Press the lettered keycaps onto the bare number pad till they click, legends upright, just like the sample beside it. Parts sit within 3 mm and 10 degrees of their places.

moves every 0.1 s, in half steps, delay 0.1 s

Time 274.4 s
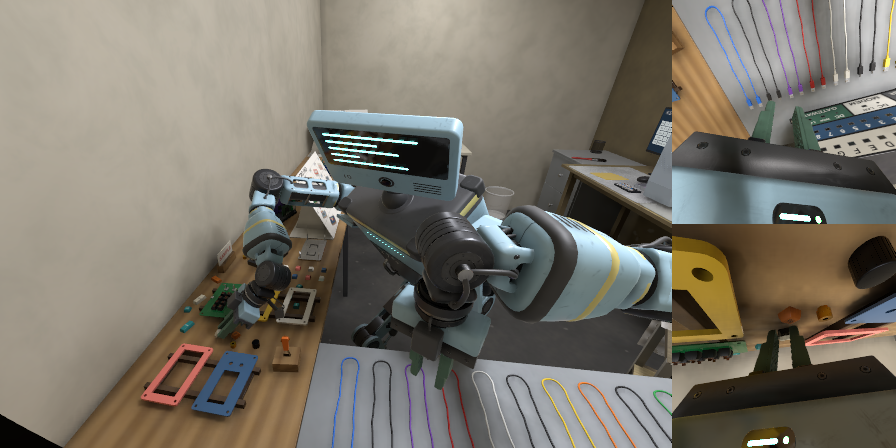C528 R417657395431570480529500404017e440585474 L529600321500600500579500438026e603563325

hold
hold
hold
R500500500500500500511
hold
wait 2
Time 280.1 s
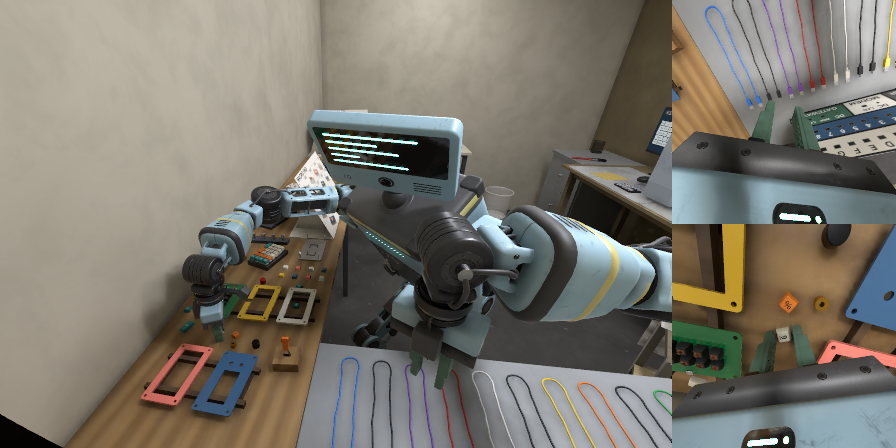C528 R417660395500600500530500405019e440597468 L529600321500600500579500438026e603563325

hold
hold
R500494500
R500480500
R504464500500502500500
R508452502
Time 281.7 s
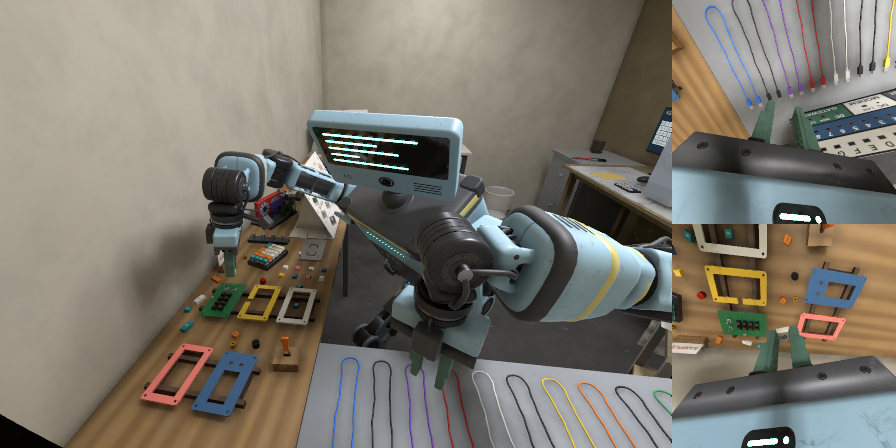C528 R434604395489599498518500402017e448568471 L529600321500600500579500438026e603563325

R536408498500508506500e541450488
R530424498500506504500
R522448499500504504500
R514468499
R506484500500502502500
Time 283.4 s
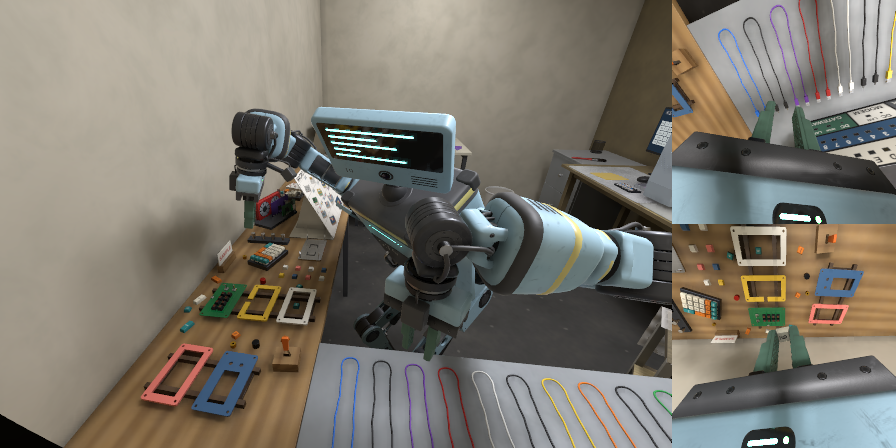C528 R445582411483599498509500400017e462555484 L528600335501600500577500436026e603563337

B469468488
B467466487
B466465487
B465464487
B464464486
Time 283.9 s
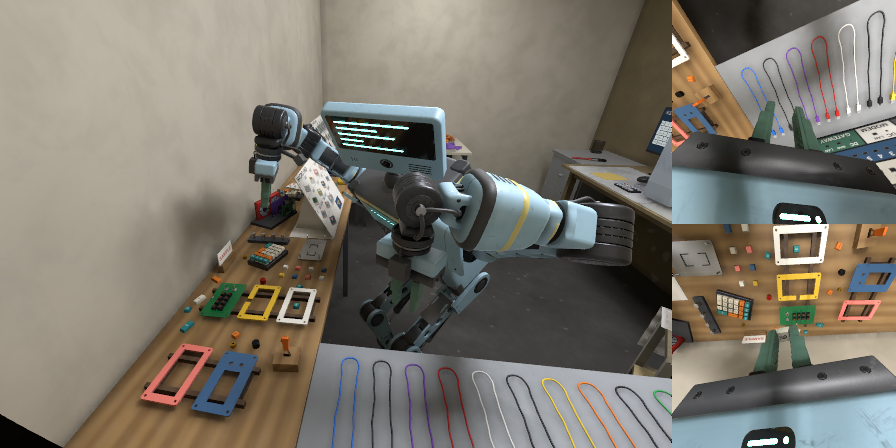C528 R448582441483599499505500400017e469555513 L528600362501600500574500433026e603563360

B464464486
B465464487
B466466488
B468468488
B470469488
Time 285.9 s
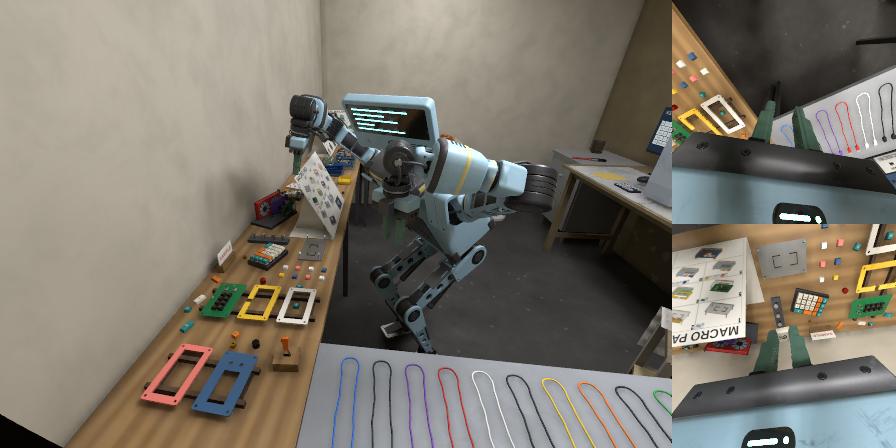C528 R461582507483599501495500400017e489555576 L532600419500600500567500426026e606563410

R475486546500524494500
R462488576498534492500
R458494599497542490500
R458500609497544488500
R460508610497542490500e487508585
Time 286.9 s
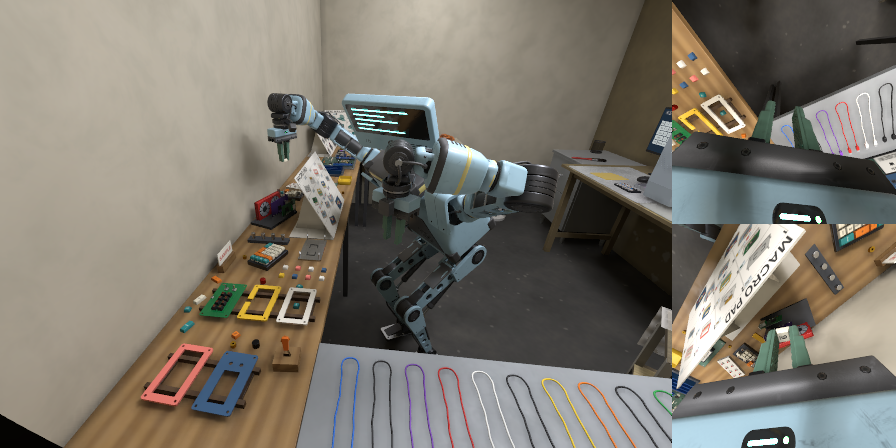C528 R442584556499600501433500425017e483560612 L532600419500600500567500426026e606563410

R472530612494536494500
R472532612496534494500
R474534612496534496500
R476536612496534498500
R478538611496534498500
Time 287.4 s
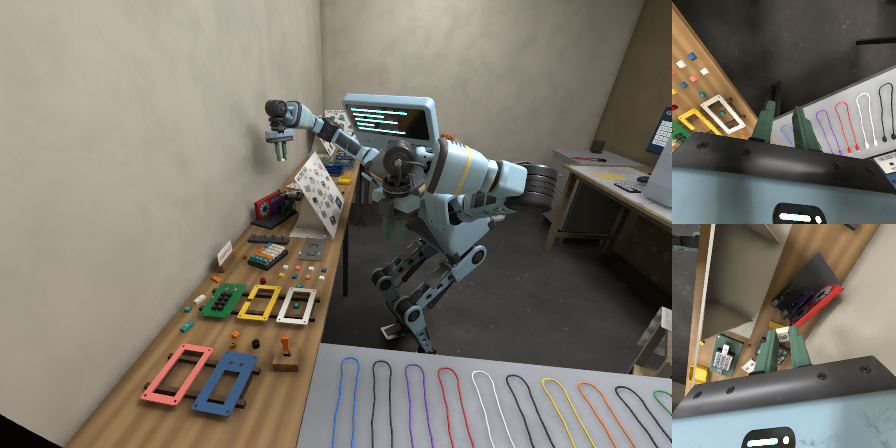C528 R435593587503600494412500452017e485570635 L532600419500600500567500426026e606563410

R480540611498534498500
R480544609498534498500e517548553
R482546607498534500500e519554551
R486550607500534500500e527544549
R490556605502534500500e529542544
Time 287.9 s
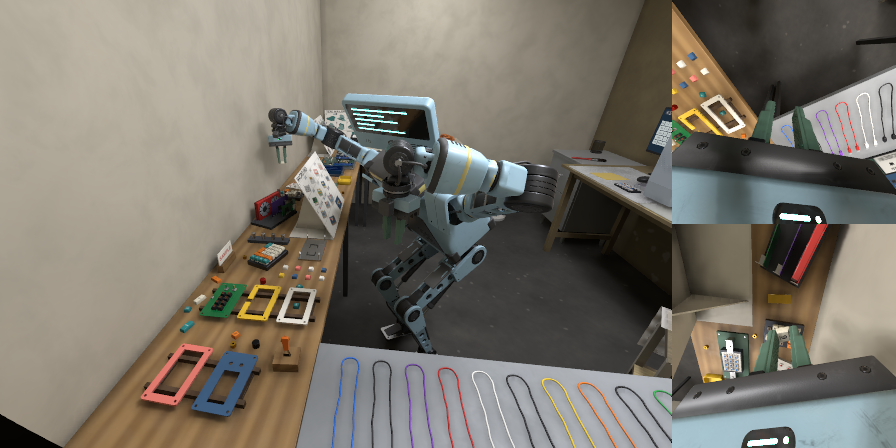C528 R429605618502600490401500483017e491582651 L532600419500600500567500426026e606563410

R492562599504532502500e526546541
R497576588508532502500
R504592572510530499500
R508606542512520499500
R511610517510512499500
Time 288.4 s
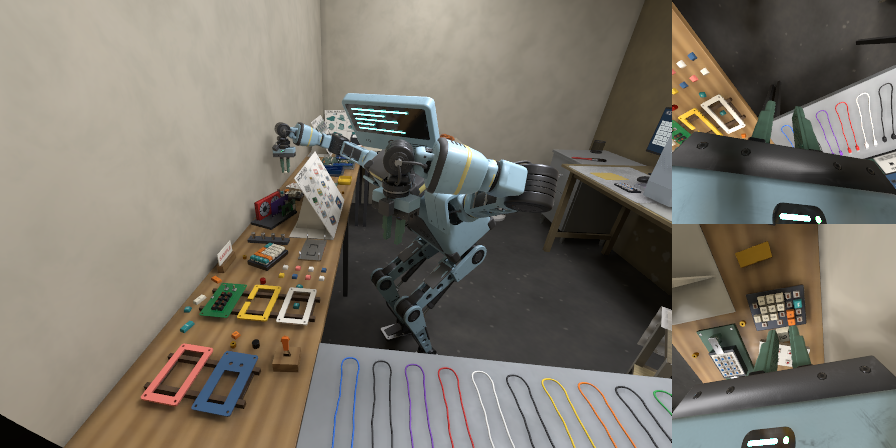C528 R428627642500600496401500513017e499594662 L532600419500600500567500426026e606563410

R508594504506506500500
R504572500502502500500
R502548498
R502528498500500500500
R500514500
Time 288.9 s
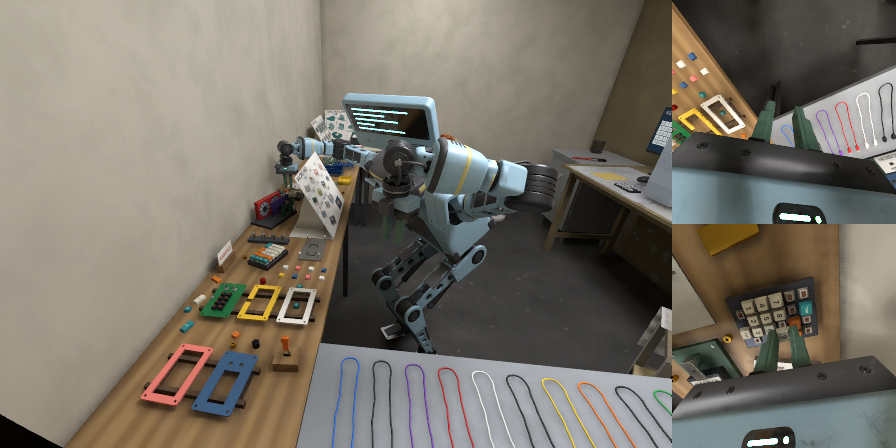C528 R430647642500600500401500517017e503601666 L532600419500600500567500426026e606563410

R500506500
R500502500
hold
hold
R502504498
R502508498500502500500
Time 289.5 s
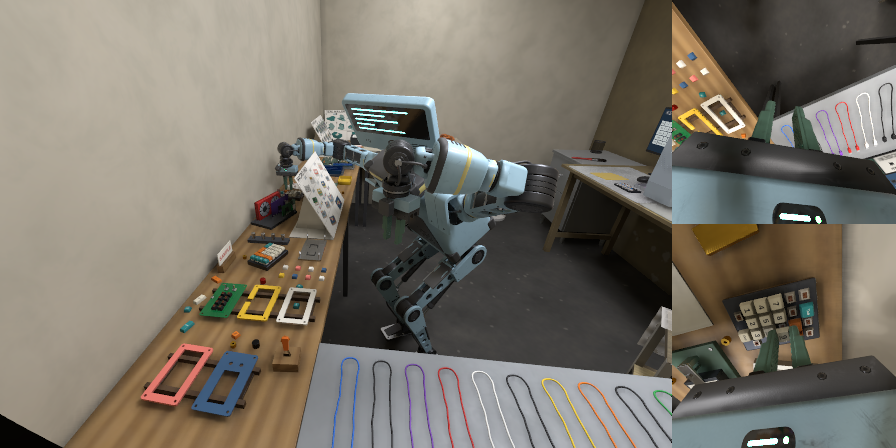C528 R430649642500600501401500517017e503602666 L532600419500600500567500426026e606563410

R502508500
R500506500
R500504500
hold
hold
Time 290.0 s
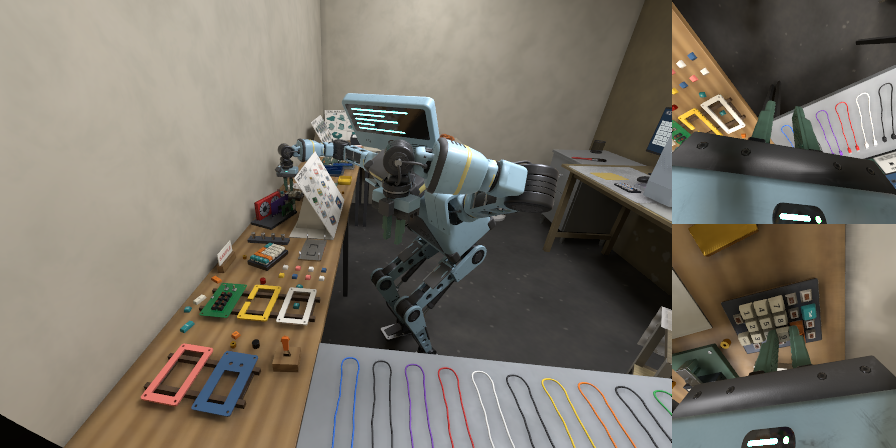C528 R430651642500600501402500518017e503602666 L532600419500600500567500426026e606563410

R500500500500500500510
R500500500500500500505
hold
R500496498
R500492498498500500500
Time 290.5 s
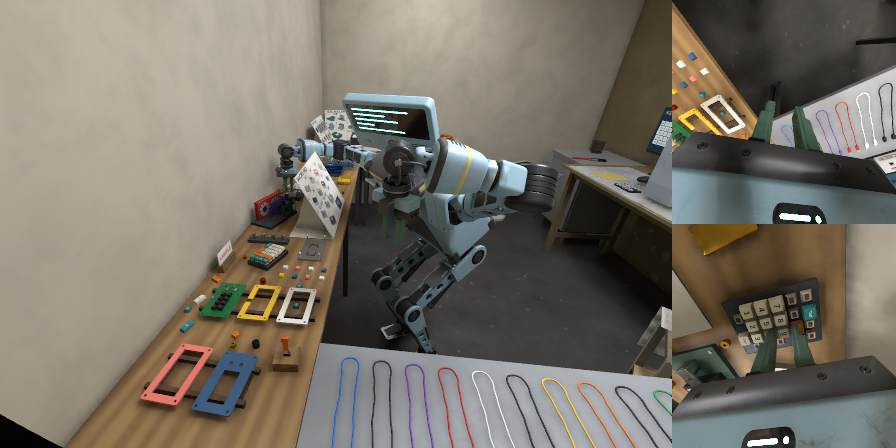C528 R430651642500600501402500518022e503602666 L532600419500600500567500426026e606563410

R500492498
hold
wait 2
R500500500500500500478
hold
hold
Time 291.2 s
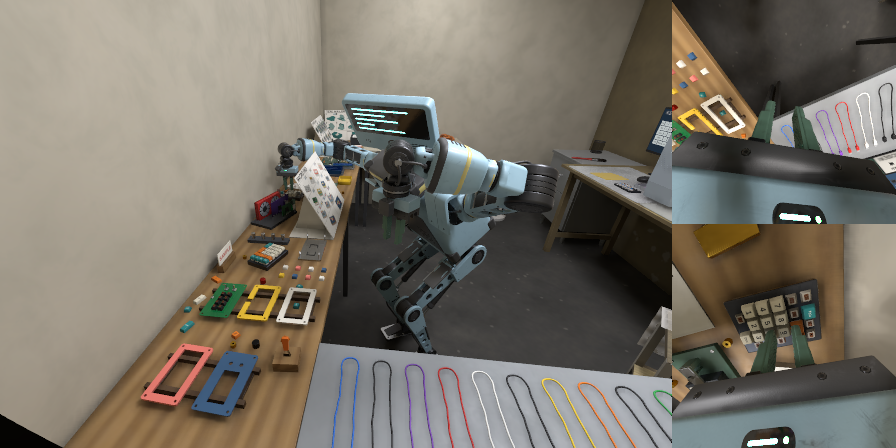C528 R430650642500600500402500518022e503602666 L532600419500600500567500426026e606563410

hold
hold
hold
R500506500
R500518500
R500522500
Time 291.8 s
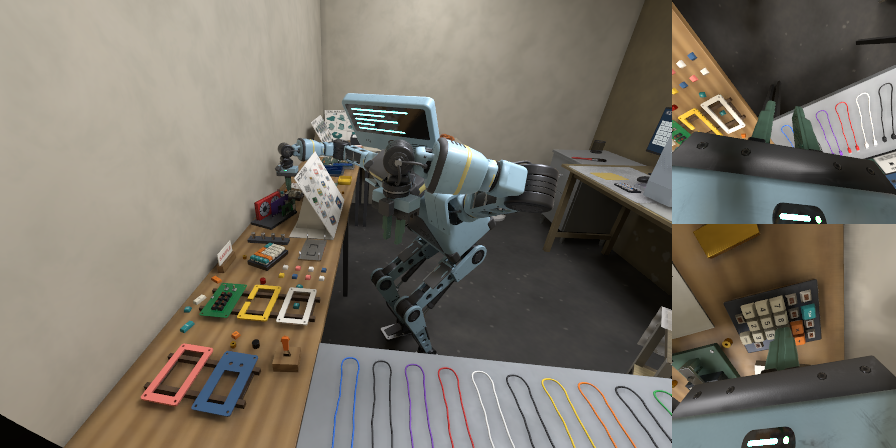C528 R430650642500600500402500518000e503602666 L532600419500600500567500426026e606563410

R500518500
R500512500
R500500500
R500494500
hold
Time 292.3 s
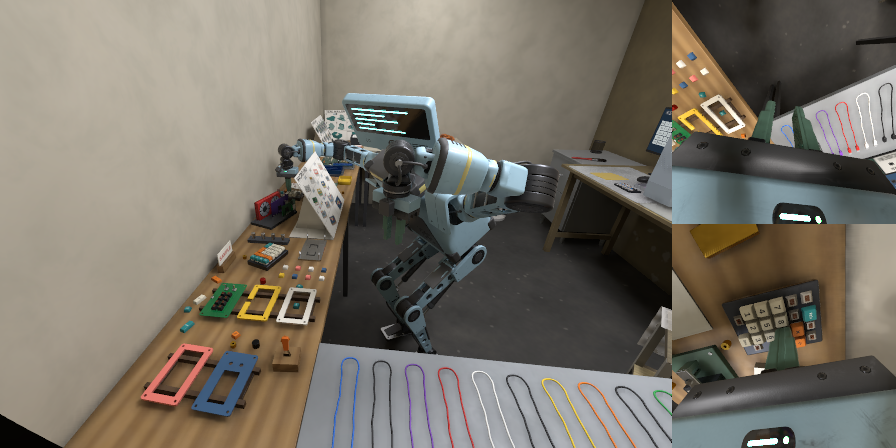C528 R430651642500600500402500518000e503602666 L532600419500600500567500426026e606563410

hold
hold
hold
R500474504498502500526
R502442506494508502500
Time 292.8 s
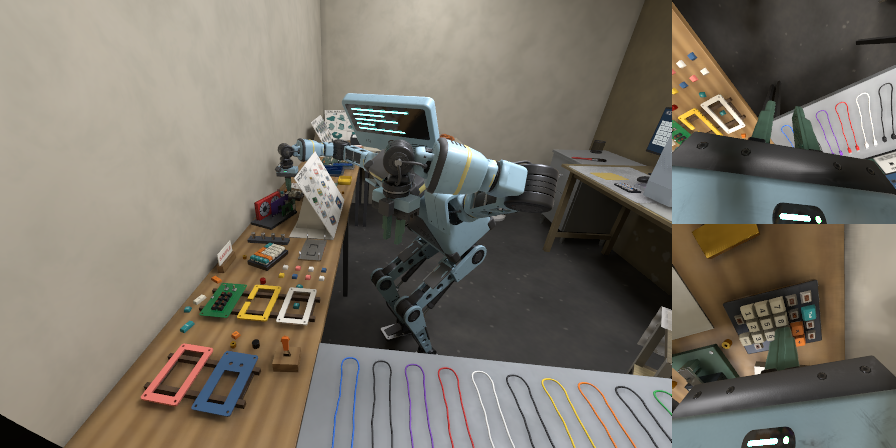C528 R430650642500600500402500518000e503602666 L532600419500600500567500426026e606563410

R508412498490518505500
R511392485486524505500
R516386463486528503500
R519394443488528503500
R520404429492528504500
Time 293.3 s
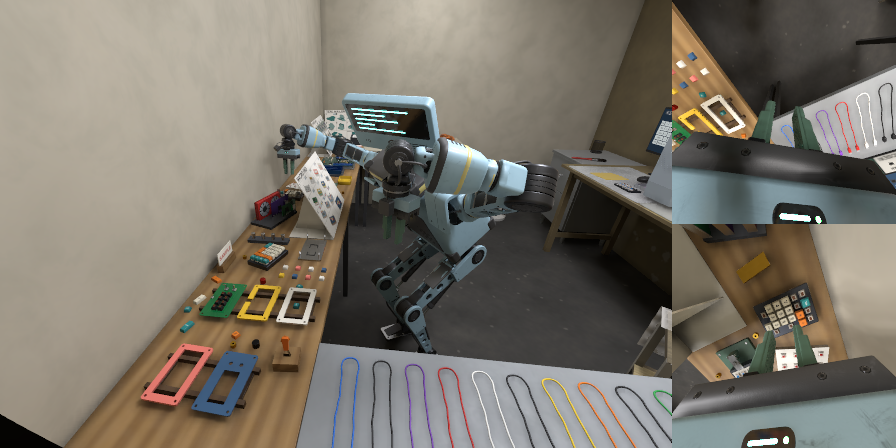C528 R433623637495599489407500537026e504599667 L532600419500600500567500426026e606563410

R521410421494526502500
R523418413494524502500
R525424404496524502500
R524430400498522502500
R522436397498520500500e469452456
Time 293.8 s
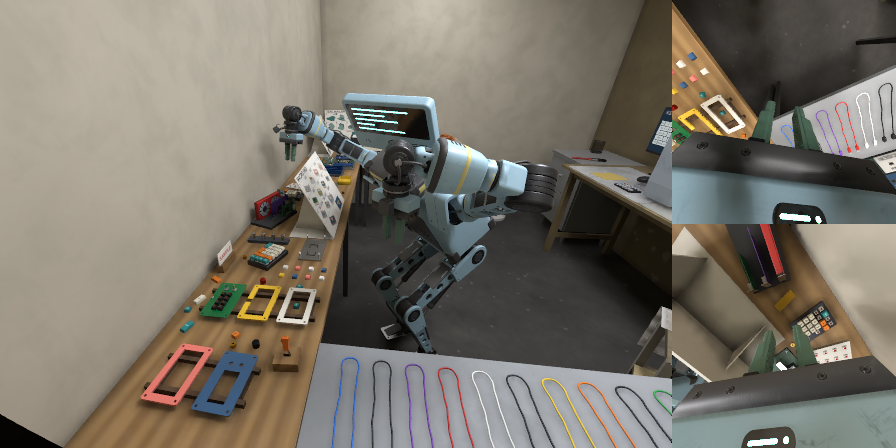C528 R440599613489598486419499558026e497591660 L532600419501600500567500426026e606563410

R522442393496520500500
R524444392498520502500
R524452388498518502500
R523456386498518500500
R523462386498516500500e476448423
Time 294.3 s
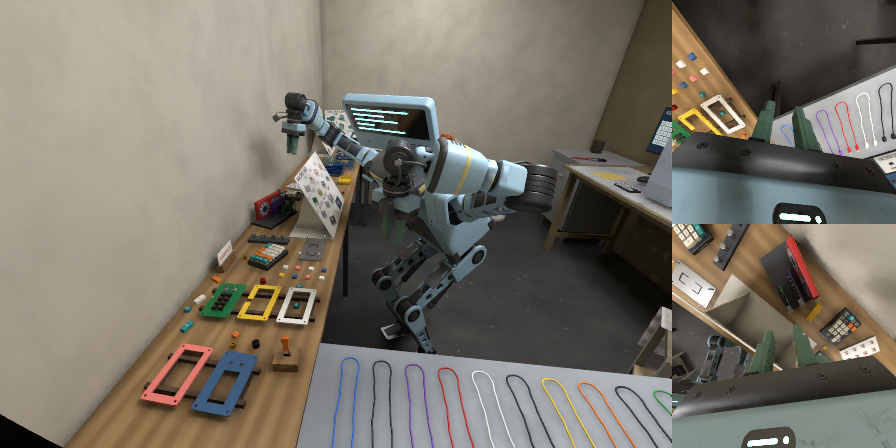C528 R447584583485598487431499572026e488578645 L532600419500600500567500426026e606563410

R523464382498514500500e481448419
R523470382498514502500e483452413
R523474380500514502500e489456408
R521480381500512500500
R521484381498512500500
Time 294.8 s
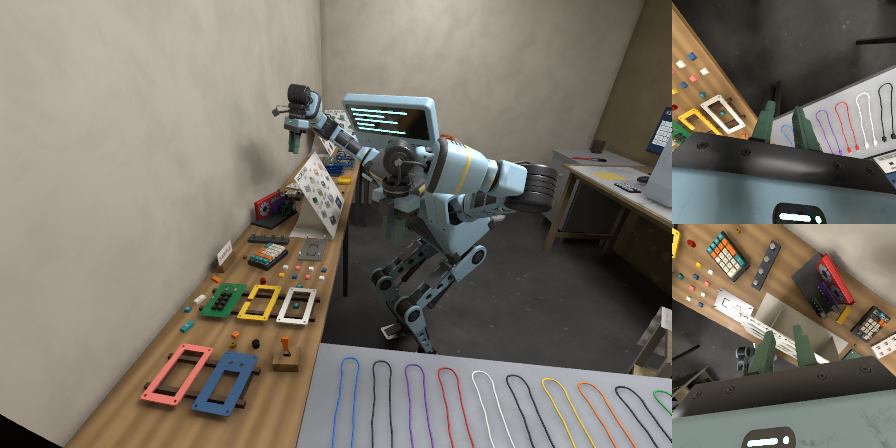C528 R453576553483598488441499581026e483564621 L532600419500600500567500426026e606563410

R521492379498512502500
R521496379498510502500
R521502379500508500500
R521506381500506502500
R518510399498506502500
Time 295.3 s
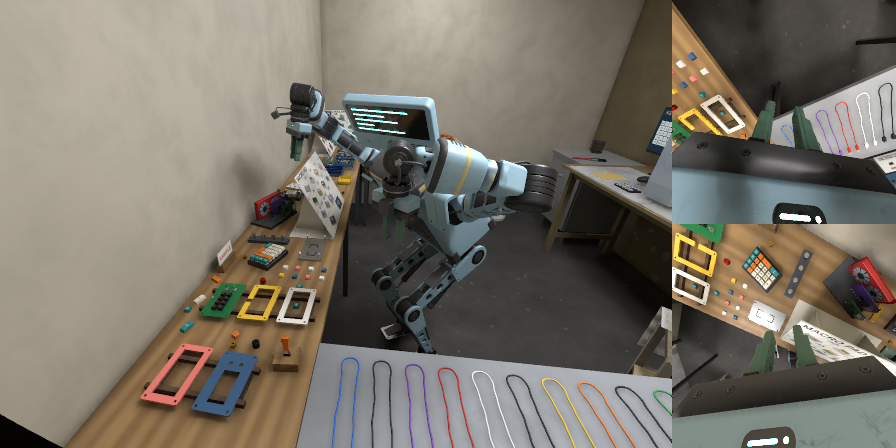C528 R459574516482598490450500587026e484557591 L532600419501600500567500426026e606563410

R514512423
R507510452498502502500
R504508470
R501504486
hold
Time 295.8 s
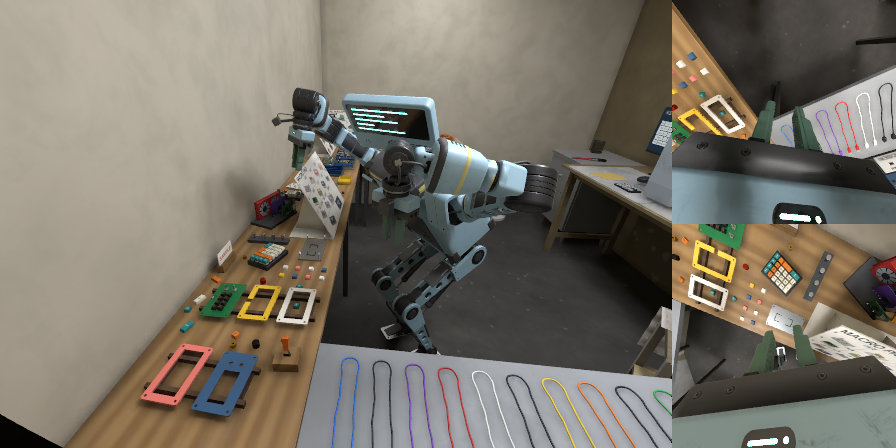C528 R462577500481598490452500588026e488557573 L532600419500600500567500426026e606563410

hold
hold
B502501501
B506505503
B511511505
B517517508
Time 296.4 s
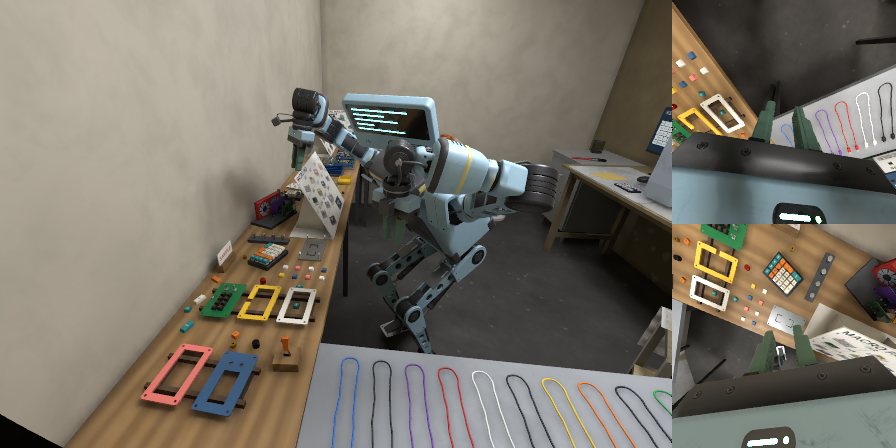C528 R462576499481598489452500588026e487557572 L532600418500600500567500426026e606563409

B522522511
B527526514
B531530515
B534533517
B535535518
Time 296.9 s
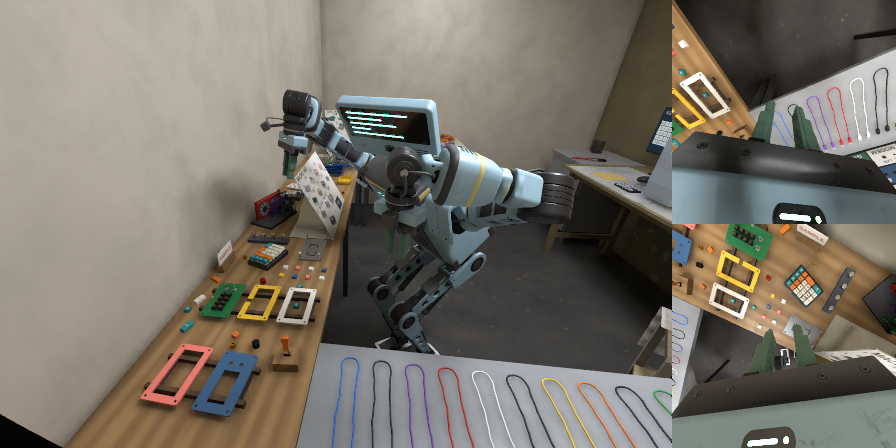C528 R457577476481598489448500585026e479557550 L531600399500600500570500429026e605563393

B536535518
B536535518
B536535518
B534533517
R502500500 B531530516
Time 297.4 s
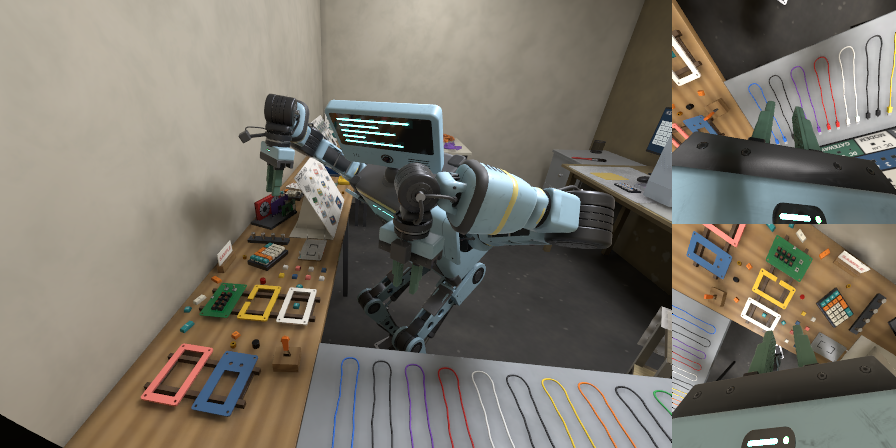C528 R452577440482598488442500582026e469557516 L531600369500600500575500434026e606563368

B527527514
B523523511
B518517509
B513512507
B507507504
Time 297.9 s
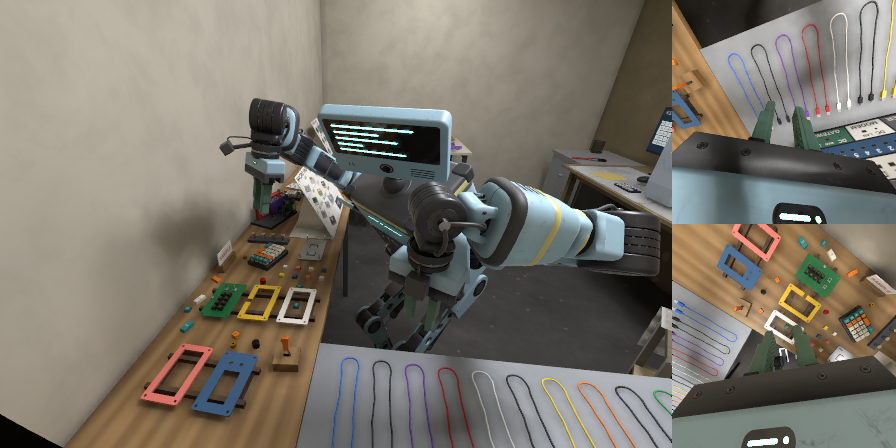C528 R450577414483598487438500579026e463557491 L532600346500600501578500438026e607563351

hold
hold
hold
hold
hold
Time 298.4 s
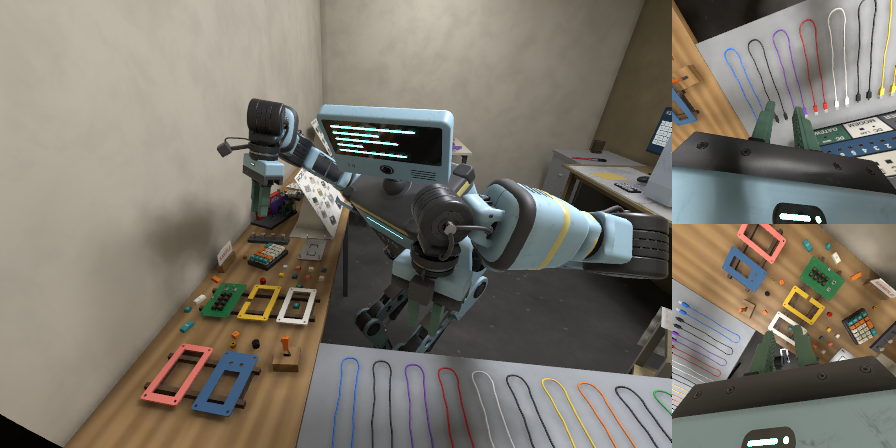C528 R450577412483598487438500578026e462557488 L533600345500600500579500439026e607563349

hold
hold
R492518494500496500500
R481540487500492500500
R473572480498490500500
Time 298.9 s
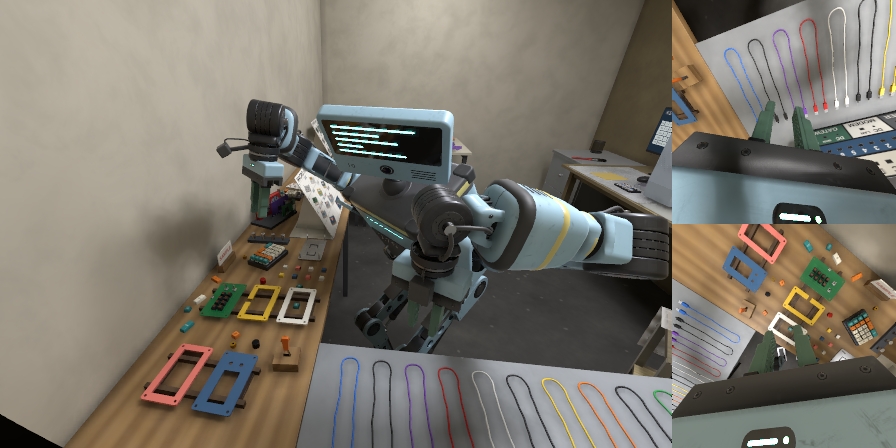C528 R449578411483598486437500577026e462558488 L533600344500600500579500439026e607563348

R469596478498488502500
R467606478498488502500
R469606478498488500500
R469606478498488500500
R469608478498488502500
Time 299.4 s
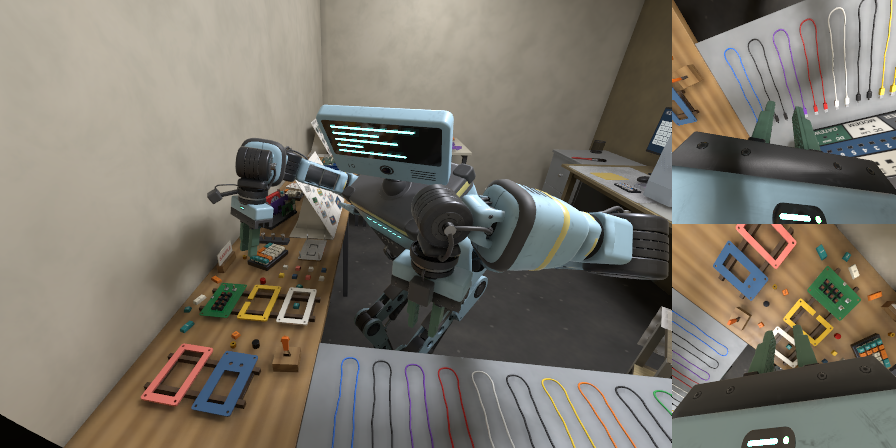C528 R441603405484597483429500570026e453571488 L533600344500600500579500439026e607563348

R469608478498488502500
R471608480498488502500
R471606480498490502500
R473604482498490500500
R479588483498490500500
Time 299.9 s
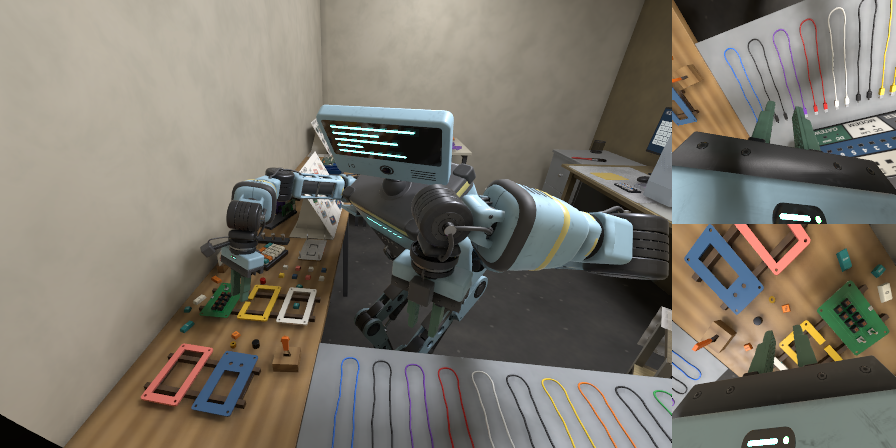C528 R432633399484597481422500562026e448588486 L533600344500600500579500439026e607563348

R483570487
R489548491500496502500e502520494
R494530494e502510498
R496512498e502502498
R498506498e502500500
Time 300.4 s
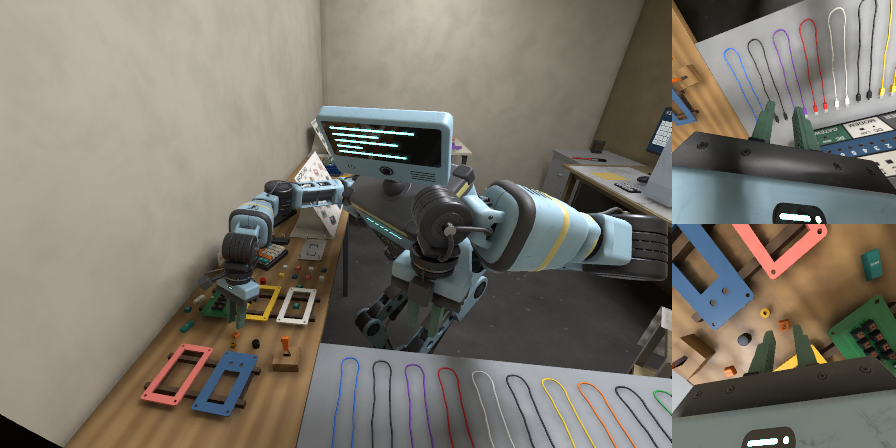C528 R428651396485597479418500557026e447597484 L533600344501600500579500439026e607563348

Re500504500
hold
hold
hold
hold
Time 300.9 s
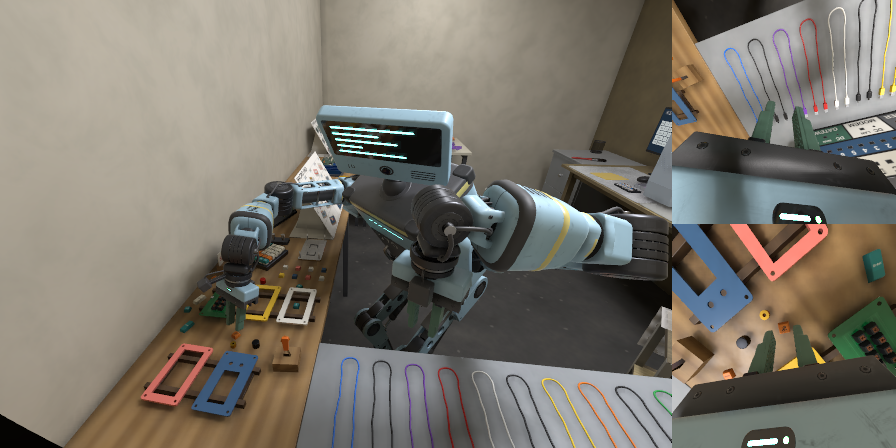C528 R428651395485597479418500557026e447597483 L533600344500600500579500439026e607563348

hold
R500518498
R500536496498502500500
R500538496
R498528496
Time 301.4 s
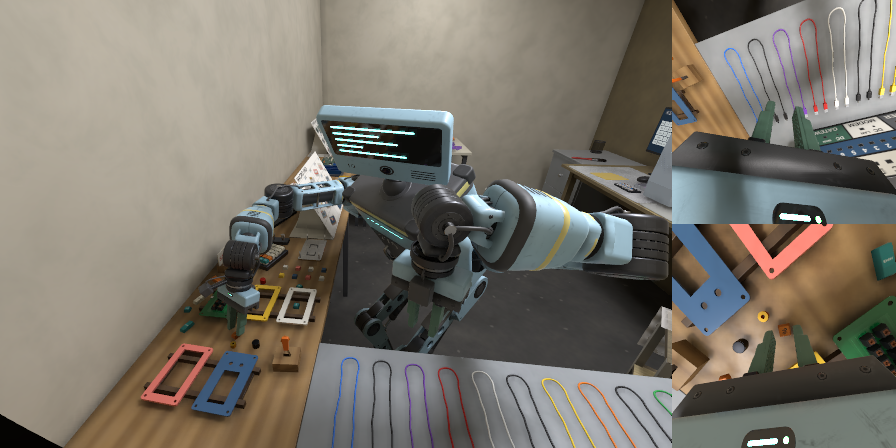C528 R428656395485596479419500558026e447599483 L533600344500600500579500439026e607563348

R498518496
R500508498
hold
hold
R500504500500500500474
hold
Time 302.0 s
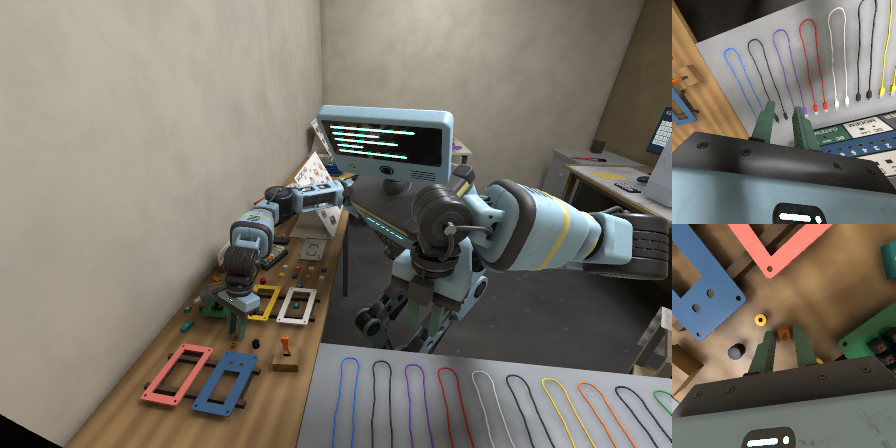C528 R427659395485596478419500558026e448602483 L533600344500600500579500439026e607563348

hold
hold
R498496502
R500482504
R502462506
R507448510500502500500
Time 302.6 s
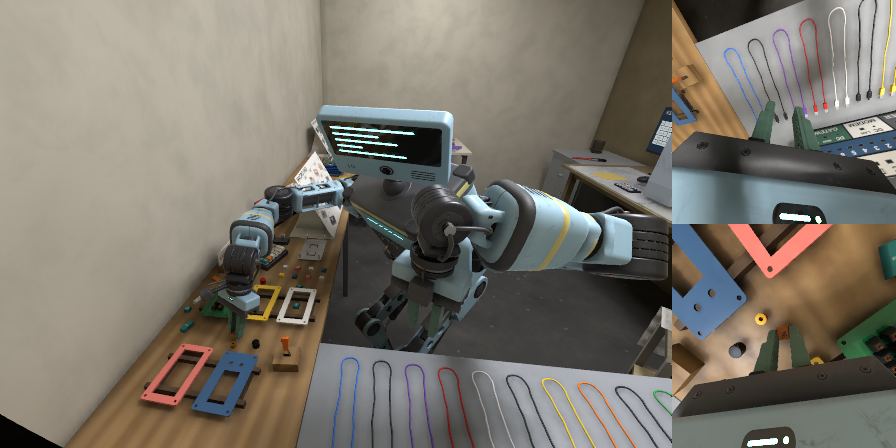C528 R427658395485596478419500558017e447601483 L533600344500600500579500439026e607563348

R511428515502504500500
R515400521502504498500
R517382525500506498500
R520380529500508500500
R520382529500508500500
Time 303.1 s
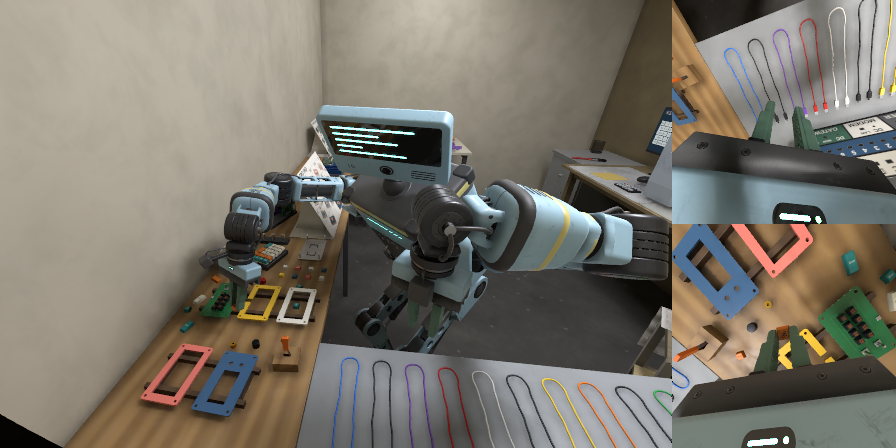C528 R431634400484596479421500561017e447589488 L533600344500600500579500439026e607563348

R520382529500508500500e515432517
R520380529500508500500
R520382529500508500500
R520384531502508500500
R522382531502508500500
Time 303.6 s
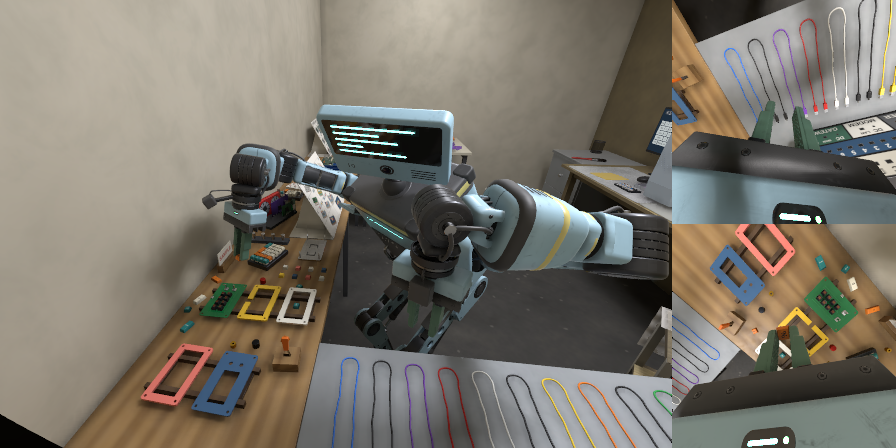C528 R436601408482596480426501567017e451571493 L533600344500600500579500439026e607563348

R520394527500508500500
R517412523500506500500
R511438517500504500500
R507460512500504500500
R502480506
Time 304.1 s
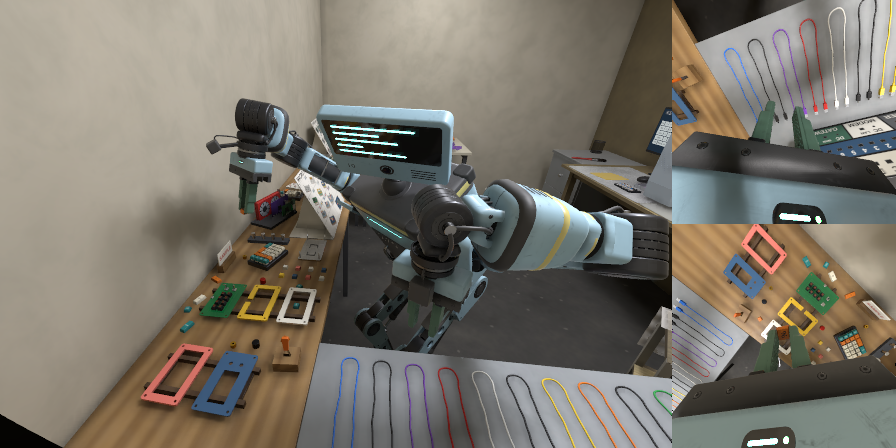C528 R442575415481596481430500571017e458559493 L533600344500600500579500439026e607563348

R502494502
R500500500
hold
hold
B498498499
B493494497
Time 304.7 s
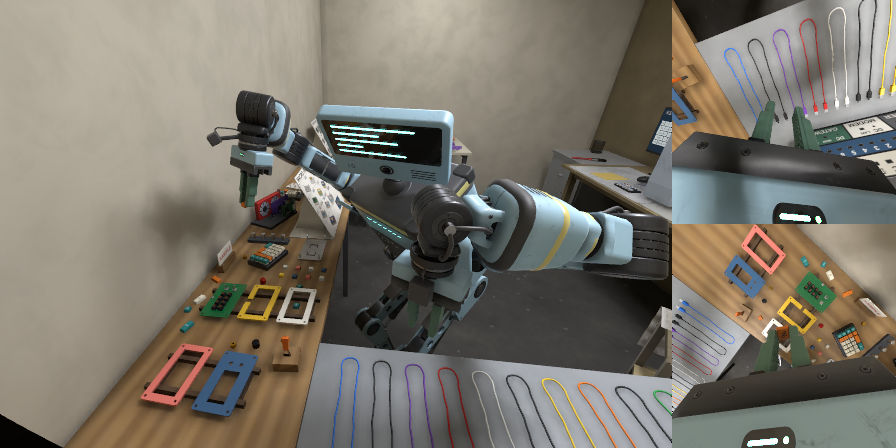C528 R442572416481596481431500572017e460557493 L533600344500600500579500439026e607563348

B486489493
B478483489
B471477486
B465473484
B461470482
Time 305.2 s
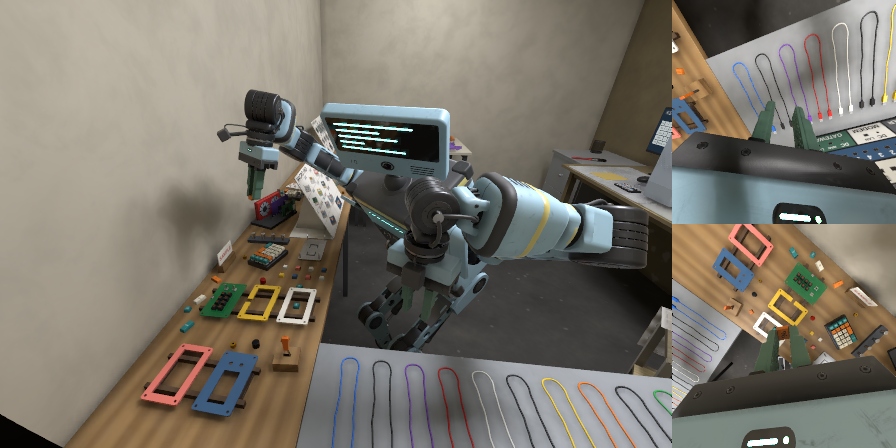C528 R444573431481596482433500574017e464557508 L532600356500600501577500436026e607563359

B459468481
B457467480
B457467479
B458467480
B461469481
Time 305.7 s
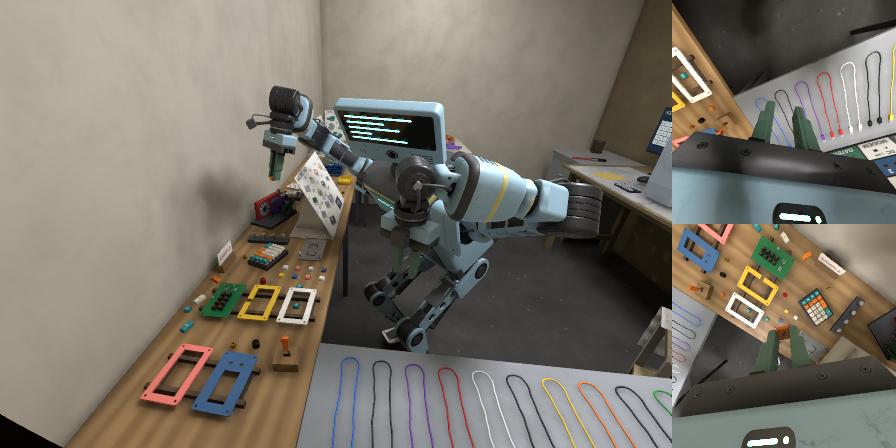C528 R451573468479596483439500579017e477557543 L534600387501600500572500430026e608563383

B465473483
B470477486
B476481489
B483486492
B490492495
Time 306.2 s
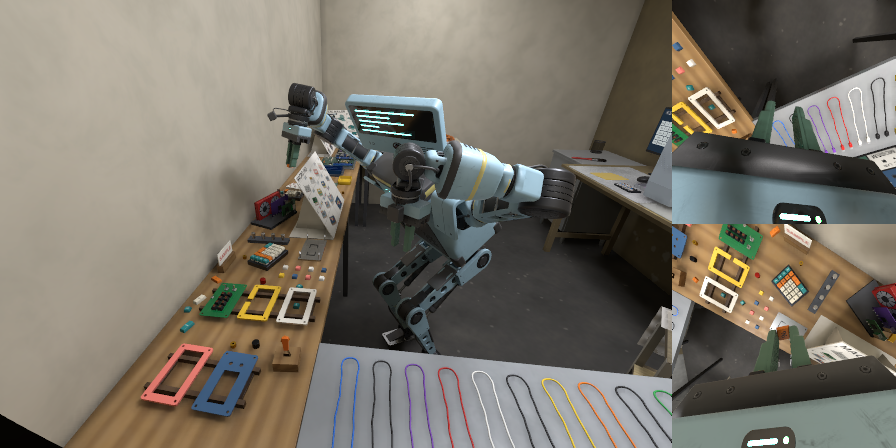C528 R459572498478596484444501583017e489557571 L536600412500600500568500426026e610563403

hold
hold
hold
hold
hold
